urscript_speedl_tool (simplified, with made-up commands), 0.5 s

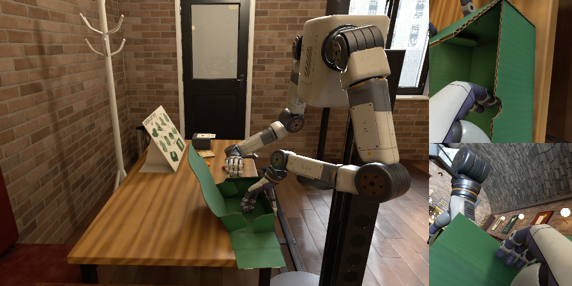R 96 522 1048, -4 58 -81, -1 -81 -58, 53, tips 15 13 124, 21 82 125, 4 80 125, -13 81 121, -28 82 109. L 173 583 901, -1 94 -35, 71 -24 -66, 96, tips 16 8 123, 21 -101 126, 4 -106 125, -12 -106 122, -29 -104 102. Base. Camera 1413, 0 33 95, 100 0 0

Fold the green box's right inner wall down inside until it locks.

right: speedl(in_tool([-0.001, -0.007, 0.014, 0.38, -0.07, -0.09]), a=5)
right: rq_move(167)
right: set_thumb([0.002, 0.028, -0.003])
right: set_index([-0.002, -0.011, 0.000])
right: set_middle([0.000, -0.007, -0.001])
right: set_ring([0.000, -0.005, 0.000])
right: set_little([0.000, -0.004, 0.001])
left: speedl(in_tool([0.000, 0.000, 0.000, 0.00, 0.00, 0.00]), a=5)
left: rq_move(37)
left: set_thumb([0.000, 0.000, 0.000])
left: set_index([0.000, 0.000, 0.000])
left: set_middle([0.000, 0.000, 0.000])
left: set_ring([0.000, 0.000, 0.000])
left: set_little([0.000, 0.000, 0.000])
set_base([0.000, 0.000, 0.000])
